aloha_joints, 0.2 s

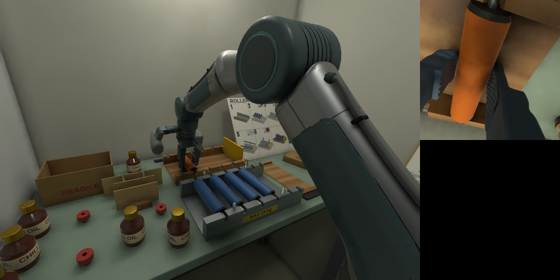R joints 1 39 77 0 48 1, 742 -8 27, 28 -1 -96, 2 100 0, 38. Torso joints 22. Base. Camera 117 223 377, 82 -46 -34, -48 -88 3
[0.010, 0.673, 1.336, -0.003, 0.845, 0.013, 0.42, 0.022, 0.000, 0.000, 0.000]

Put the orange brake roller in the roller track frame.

[0.012, 0.675, 1.339, -0.002, 0.839, 0.011, 0.42, 0.022, 0.000, 0.000, 0.000]
